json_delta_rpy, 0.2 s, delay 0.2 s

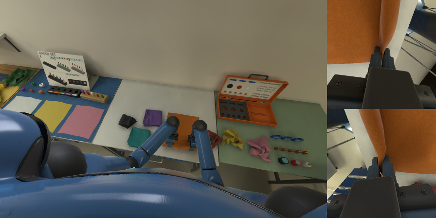R 341 -138 845, -29 0 -96, 96 0 -29, 10. L 340 12 845, -29 0 -96, -96 0 29, 8. Base. Head 10 58. Camera 97 12 1688, 52 9 -85, 17 -98 0

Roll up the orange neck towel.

{"right": {"position": {"x": 6.6, "y": 0.2, "z": -3.7}, "rotation": {"roll": 0.1, "pitch": 2.5, "yaw": 0.1}, "grip": 0.07}, "left": {"position": {"x": 7.0, "y": 0.1, "z": -4.2}, "rotation": {"roll": 0.0, "pitch": 2.3, "yaw": 0.0}, "grip": 0.06}}
